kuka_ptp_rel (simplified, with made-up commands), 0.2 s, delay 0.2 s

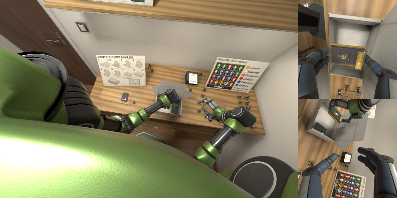R joints 22 -8 121 17 -109 -66, 459 -221 295, 51 65 -56, 39 40 83, 50, tips 0 -34 146, 12 33 146, -12 33 147. L joints -34 2 90 -27 -69 -128, 457 9 130, -9 -2 -100, 97 23 -9, 79, tips 0 47 145, 12 -50 147, -12 -49 146. Torso joints 838. Base. Head 22 67. Camera 87 21 999, 36 15 -92, 37 -93 0

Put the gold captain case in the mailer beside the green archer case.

R: PTP_REL {A1 0.08, A2 0.02, A3 -0.04, A4 0.03, A5 -0.01, A6 -0.07}
R: GRIP(50.1)
L: PTP_REL {A1 -0.12, A2 0.07, A3 -0.03, A4 -0.05, A5 -0.10, A6 0.08}
L: GRIP(63.8)
